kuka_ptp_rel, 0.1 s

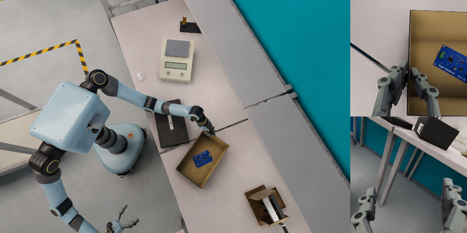R joints 12 39 65 -61 83 -127, 473 -353 769, 35 91 -21, 87 -24 43, 104. L joints 53 8 69 16 -81 -15, 748 279 901, 60 -13 -79, -22 -98 0, 3. Torso joints 364. Camera 649 -56 2103, -13 28 -95, 92 40 -1

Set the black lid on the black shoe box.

L: PTP_REL {A1 1.70, A2 -1.31, A3 -3.28, A4 0.75, A5 1.13, A6 -3.12}
L: GRIP(0.1)
